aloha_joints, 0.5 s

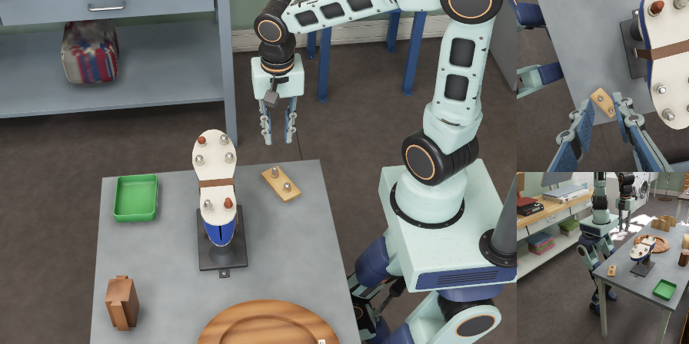R joints 60 -5 31 125 2 60 60, 317 -153 288, -1 -1 -100, 100 0 -1, 29. Torso joints 380. Base. Camera 447 863 1267, -6 -68 -73, -99 10 -2
[1.039, -0.085, 0.539, 2.177, 0.030, 1.043, 1.051, 0.21, 0.380, 0.000, 0.000, 0.000]

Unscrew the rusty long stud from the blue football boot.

[0.890, 0.163, 0.787, 2.014, -0.141, 1.017, 1.990, 0.21, 0.381, 0.000, 0.000, 0.000]
